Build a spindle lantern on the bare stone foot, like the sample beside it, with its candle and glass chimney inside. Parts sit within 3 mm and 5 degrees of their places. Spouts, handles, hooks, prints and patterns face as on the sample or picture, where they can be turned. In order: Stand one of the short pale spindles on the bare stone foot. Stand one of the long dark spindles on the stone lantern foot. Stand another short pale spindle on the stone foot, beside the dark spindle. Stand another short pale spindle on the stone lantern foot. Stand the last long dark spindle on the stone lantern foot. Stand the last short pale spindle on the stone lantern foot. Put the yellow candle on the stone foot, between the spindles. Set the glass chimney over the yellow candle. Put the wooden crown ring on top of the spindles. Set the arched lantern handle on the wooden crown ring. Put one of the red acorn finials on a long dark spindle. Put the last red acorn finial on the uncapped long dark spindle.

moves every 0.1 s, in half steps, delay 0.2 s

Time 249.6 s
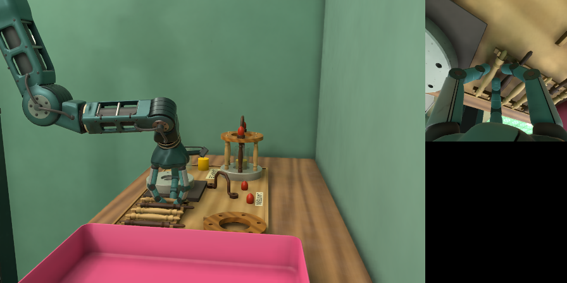C512 R471590485500600500486500401022t500478653i516509653m484509653e403527471

Ri495497500m505497500
Ri495497500m505497500
Rt500501500i495497500m506497500
Ri494497499m506497499
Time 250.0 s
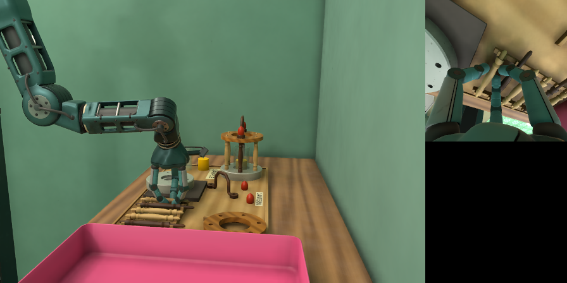C512 R471590485500600500486500401016t500476653i511506653m489506653e403527471

Rt500502499i497499498m503498498
Rt500513495i487492491m514492490
Rt500523488i476486480m525485479
Rt500529484i470482473m531482472
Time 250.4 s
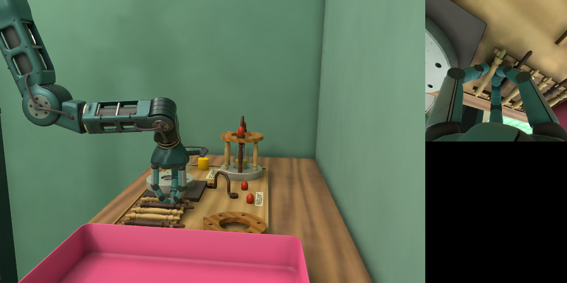C512 R471590485500600500486500401011t500476653i507504653m492504653e403527471

hold
Ri472483475
Rm529483474
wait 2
R500488500501498496500
R500476500500498492500
